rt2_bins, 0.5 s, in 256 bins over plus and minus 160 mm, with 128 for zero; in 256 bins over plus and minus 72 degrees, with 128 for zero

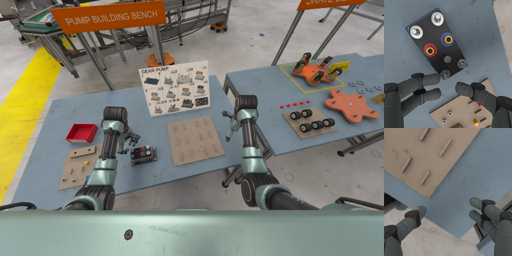R 524 -213 121, 0 0 -100, 81 -59 0, 69, tips 0 -44 146, 12 43 147, -12 43 146. L 454 325 93, -15 8 -99, -93 33 17, 20, tips 0 19 129, 12 -19 133, -12 -17 130. Base. Head 0 56. Camera 126 0 777, 55 0 -83, 0 -100 0

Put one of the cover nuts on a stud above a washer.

0 128 128 128 128 128 128 115 128 128 128 128 128 128 128 128 128 137 185 112 121 115 100 215 128 128 128 128 128 128 128 128 128 128 128 128 128 128
